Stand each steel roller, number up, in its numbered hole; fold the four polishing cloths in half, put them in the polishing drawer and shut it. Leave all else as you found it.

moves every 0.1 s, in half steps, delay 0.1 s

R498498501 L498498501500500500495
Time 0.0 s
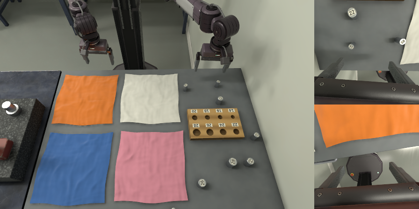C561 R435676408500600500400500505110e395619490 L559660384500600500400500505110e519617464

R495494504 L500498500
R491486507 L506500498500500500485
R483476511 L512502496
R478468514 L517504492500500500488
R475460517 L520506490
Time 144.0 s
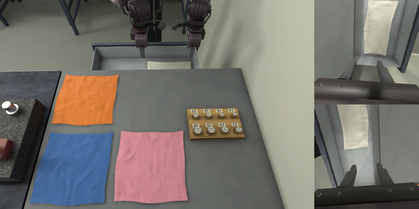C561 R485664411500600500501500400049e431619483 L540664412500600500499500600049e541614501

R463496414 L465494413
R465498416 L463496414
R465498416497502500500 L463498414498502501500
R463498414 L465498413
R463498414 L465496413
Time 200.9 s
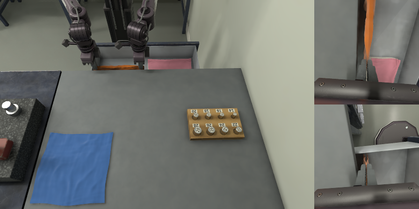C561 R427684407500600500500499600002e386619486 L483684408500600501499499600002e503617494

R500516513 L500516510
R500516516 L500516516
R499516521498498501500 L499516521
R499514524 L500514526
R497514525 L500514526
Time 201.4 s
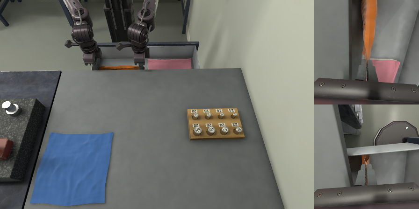C561 R427689411499600500499500600002e386619488 L483689411500600501499499600002e505616496

R497516525 L498514527
R499516524 L499516524
R499516524 L500516523
R499518524 L500518523
R499518524e494498515 L500518523
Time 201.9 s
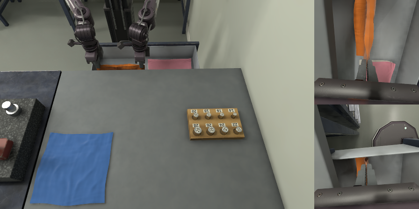C561 R427693417499600500499500600002e385618493 L483693418500600501499499600002e508615500

R497518522e493498513 L499518521
R499518521e497498512 L500518523
R499520521e500498513 L500518523
R499520521e498498514 L499520521
R499518521e497498512 L499520521e506494511
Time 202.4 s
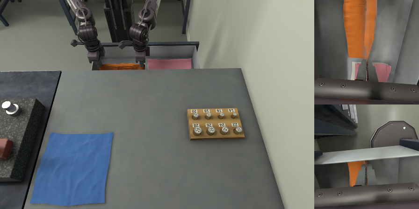C561 R427699423499600500499500600002e384618497 L483699423500600501499499600002e511613503

R497518522e500496513 L500518523
R497520522e500496513 L499518524
R499520521e499498511 L500518523
R498516520e499498511 L500518520
R498516520e499498511 L499516518
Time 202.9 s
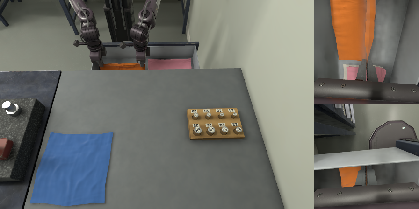C561 R427704428499600500499500600002e384617500 L483704429500600500499500600002e513612505

R498514517e499498508 L500512516
R498510514e499498506 L501510514
R499508511e499498506 L500508510
R499506508e500500503 L501506507
Re498500501
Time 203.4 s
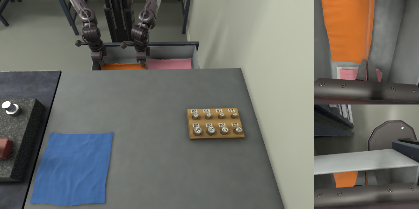C561 R426708432499600500499500600002e384617502 L483708432500600501499499600002e515611506

L500500503
hold
hold
R498500504499500498510 L499498506497500500510
R499498508499500498513 L500496510497500500513
R498498514 L500496513
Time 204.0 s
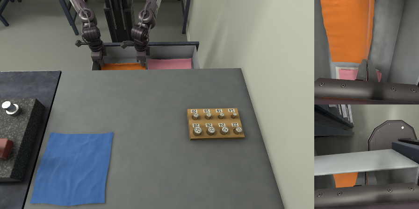C561 R426708432500600500499500600002e384616503 L483708433500600500499500600002e515611506

R500498516500502500522 L500498516500500500522
R501498514 L498498514
R501498514500500500506 L498498514500500500506
R500498513 L500498513
R499498511 L499498511
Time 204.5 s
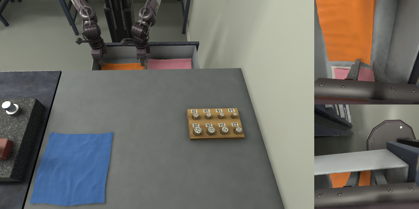C561 R427708436500600500499500600030e383616505 L483707436500600500499500600030e517610508

hold
hold
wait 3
R501500502
L497498502
hold
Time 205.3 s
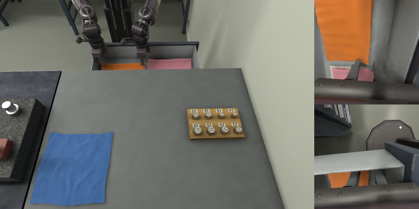C561 R427708437500600500499500600030e382615506 L483707438500600500499500600030e517609509

L498500501
hold
R498498501 L498498501
R498492501 L498490501
R500484503 L500484503
R500474503 L501476502
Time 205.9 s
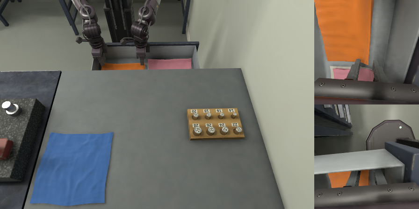C561 R427707437500600500499500600030e382615506 L482706438500600500499500600030e518609509

R500466503 L501466502500500500503
R498458501 L501458502
R497452500500500500505 L499452498500500500505
R497446492 L498446491
R498444484500500500509 L499444486500500500508
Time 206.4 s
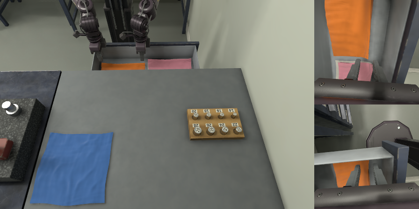C561 R427697437500600500499500600030e378615507 L483697437500600500500500600031e518607513

R498444478 L496444478
R496446475502500499503 L496446475500500497504
R496446472 L496448472
R496448472500500500504 L496448472500500500504
R496450475 L497450477
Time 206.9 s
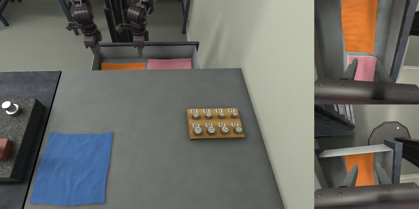C561 R426681431501600500499500600043e374616502 L482681431501600500500500600043e514608513

R497454480 L497454480
R496460482 L498460481
R498468484500500500503 L498468484500500500503
R499476488 L499476488
R499482493 L498482494
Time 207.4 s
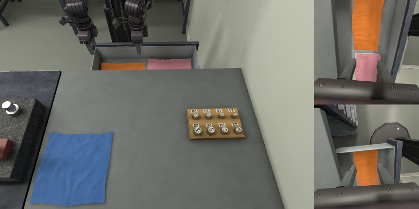C561 R425670425501600500499500600050e371617496 L481670425500600500500500600050e506610511

R499490498 L499490498
hold
hold
hold
hold
R497498490 L497498490
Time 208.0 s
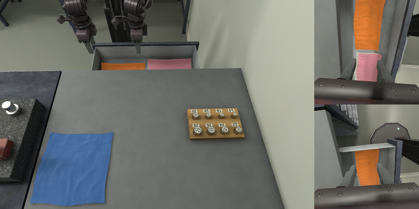C561 R425667423501600500499500600050e371617494 L481667424500600500500500600050e505611511

R494498477 L494498477
R490498465 L490498465
R486498453 L486496453
R483496440 L482494438
R480494429 L480494429
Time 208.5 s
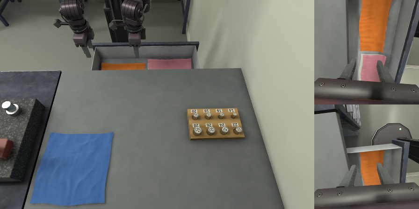C561 R423667416501600500499500600050e376618491 L479667416500600500500500600050e502614503

R478494420501502502500 L477494422
R477494416 L476494414
R476494414498500501500 L475494413
R476492414 L475492413
R476492414 L476492414
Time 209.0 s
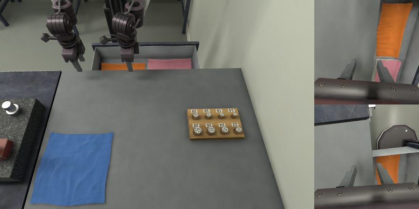C561 R417666395500600501500499600050e385618475 L473666395500600500500500600050e496619480

R476492414 L475492413
R476494414 L475494413
R476494414 L477492412
R478492413 L478492413
R477492416 L476492414498502501500
